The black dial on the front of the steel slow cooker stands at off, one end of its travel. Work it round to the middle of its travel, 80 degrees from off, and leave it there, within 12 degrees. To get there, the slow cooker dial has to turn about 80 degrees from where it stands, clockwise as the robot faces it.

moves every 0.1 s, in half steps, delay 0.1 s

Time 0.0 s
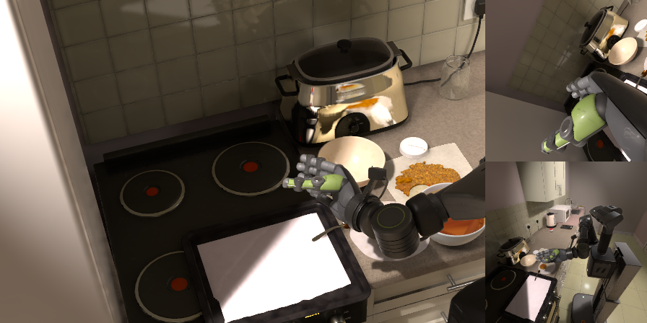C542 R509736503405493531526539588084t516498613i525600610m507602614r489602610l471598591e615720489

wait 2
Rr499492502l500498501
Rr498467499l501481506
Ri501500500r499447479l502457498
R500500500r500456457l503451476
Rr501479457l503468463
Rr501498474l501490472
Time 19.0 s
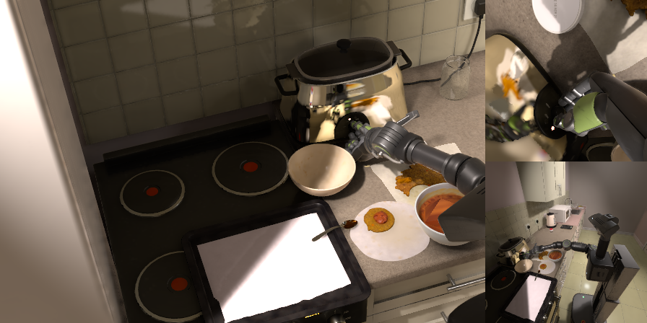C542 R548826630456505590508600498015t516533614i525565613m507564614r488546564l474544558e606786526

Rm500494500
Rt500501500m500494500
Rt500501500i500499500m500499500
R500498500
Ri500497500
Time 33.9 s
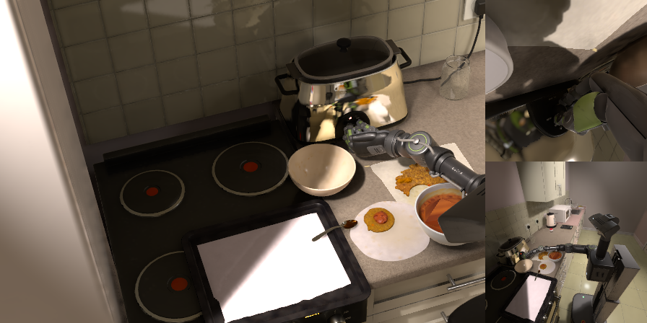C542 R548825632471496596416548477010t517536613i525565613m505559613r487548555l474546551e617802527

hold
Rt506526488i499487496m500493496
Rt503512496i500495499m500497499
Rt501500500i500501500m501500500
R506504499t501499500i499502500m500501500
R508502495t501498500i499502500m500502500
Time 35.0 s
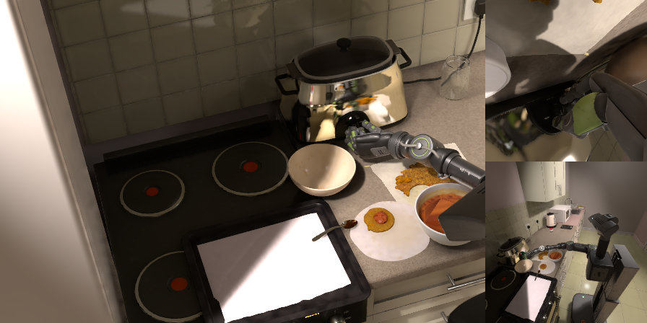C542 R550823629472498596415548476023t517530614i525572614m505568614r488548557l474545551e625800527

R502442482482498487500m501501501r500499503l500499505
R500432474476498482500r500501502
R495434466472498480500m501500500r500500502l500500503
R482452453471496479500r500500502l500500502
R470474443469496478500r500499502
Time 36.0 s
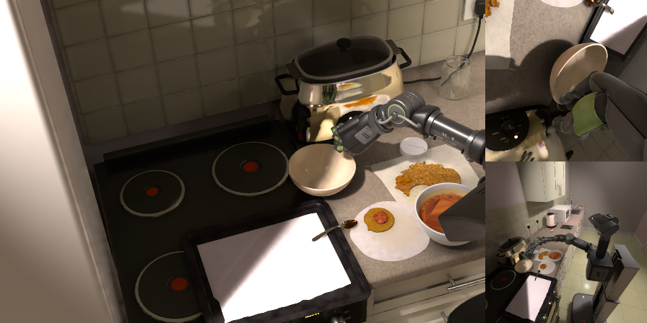C542 R540810607475548584435555449024t517530613i525569614m507571614r488546564l474544558e618774526

R485544472488498490500
R508546491
R524534503498500499500
R537516509
R540504509
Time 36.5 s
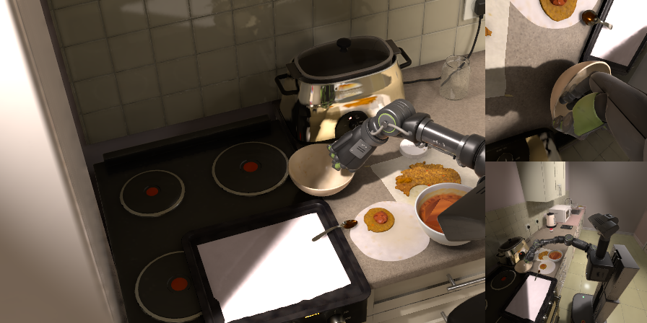C542 R540819603478556580438555444024t517530613i525569614m507571614r488546564l474544558e615776526

R540498509
R541498510
R541498510i500502500
R541498510
R540498509
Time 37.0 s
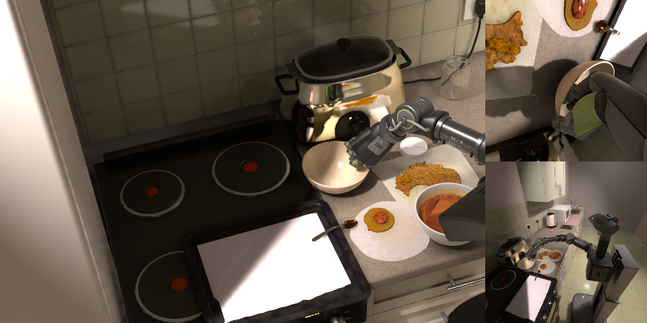C542 R552820606477556580438555444024t517530613i525569614m507571614r488546564l474544558e624776527

R539498510i501503500
R535498508
R531498508
R513492501i501504500
R496484495
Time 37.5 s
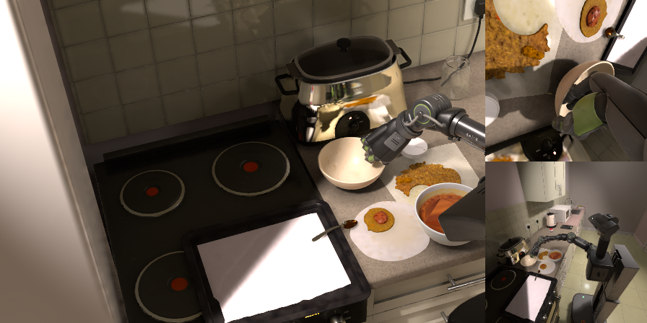C542 R560820608477556580438555444024t517530613i526569614m507571614r488546564l474544558e629777527

R489468484i500503500
R494454472i500502500
R504440464
R509432460t499499500m500501500
R509434463t499493500i500509500m500506500
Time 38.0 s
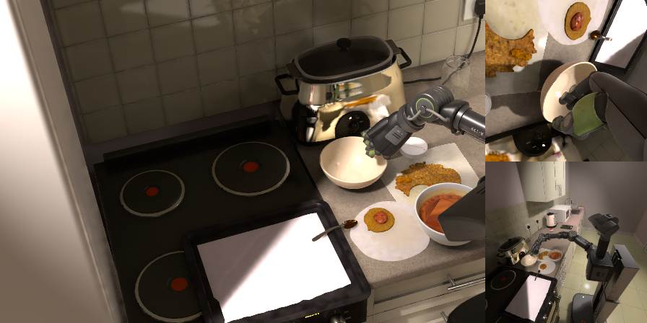C542 R559810603477556580438555444024t517530613i525568613m507571614r488546564l474544558e632772526

R509444468t500488500i500515500m500512500
R504460474t500484500i500519499m500516500
R502472482t500482500i500520498m500517500
R501486491t500482500i500520497m500518500
R500494496t500484500i501517496m500515500
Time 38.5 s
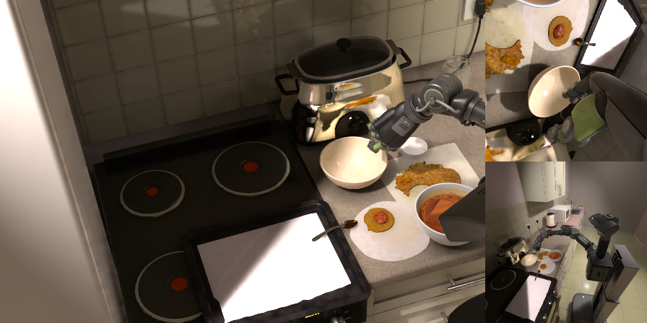C542 R561799597478556580438555444062t516511614i525587613m507590614r488546564l474544558e637767523

hold
hold
Ri500503499
hold
hold
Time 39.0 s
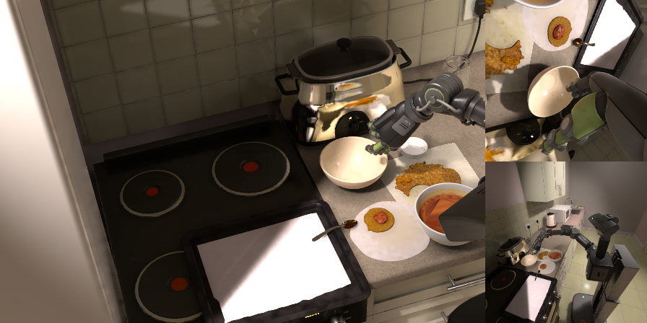C542 R561799597477556580438555444084t516498614i526599610m507602614r488546564l474544558e637767523

hold
hold
hold
hold
hold
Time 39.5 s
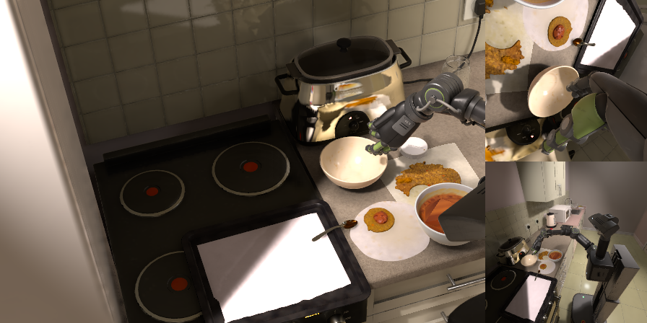C542 R561799597477556580438555444084t516498614i526600610m507602614r488546564l474544558e637767523

done
